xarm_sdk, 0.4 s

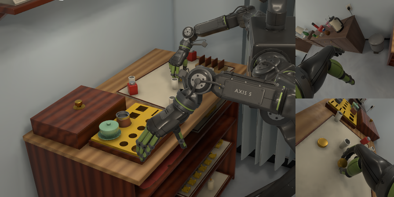R 403 -479 834, 1 1 -100, 53 85 1, 30, tips 15 21 124, 24 66 125, 6 66 125, -10 40 65, -21 39 58. L 341 488 1098, 0 0 -100, -92 -38 0, 96, tips 15 12 123, 21 -106 124, 4 -106 125, -13 -107 122, -28 -104 102. Base. Camera 185 1368 1750, 18 -86 -49, -98 -18 -6
right.set_servo_cartesian([403.0, -479.4, 833.8, 179.4, 0.3, 148.2])
right.set_gripper_position(263)
right.move_thumb(14.7, 21.5, 124.3)
right.move_index(24.0, 66.4, 125.0)
right.move_middle(5.9, 65.8, 124.8)
right.move_ring(-10.0, 40.1, 64.6)
right.move_little(-21.2, 39.0, 58.3)
left.set_servo_cartesian([340.7, 487.9, 1097.7, -180.0, 0.0, -67.5])
left.set_gripper_position(850)
left.move_thumb(15.0, 12.0, 123.1)
left.move_index(21.1, -105.7, 124.2)
left.move_middle(4.0, -106.2, 125.3)
left.move_ring(-12.5, -106.9, 121.5)
left.move_little(-28.1, -104.4, 102.2)
base.move(0.0, 0.0, 0.0)

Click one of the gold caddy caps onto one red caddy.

right.set_servo_cartesian([439.0, -456.1, 896.6, 179.5, 0.0, 145.2])
right.set_gripper_position(130)
right.move_thumb(17.1, 41.8, 119.6)
right.move_index(22.2, 56.0, 122.2)
right.move_middle(6.2, 56.9, 121.8)
right.move_ring(-10.0, 40.0, 60.8)
right.move_little(-20.1, 40.0, 54.2)
left.set_servo_cartesian([340.2, 488.0, 1097.8, -180.0, 0.0, -67.5])
base.move(0.0, -0.1, 0.0)
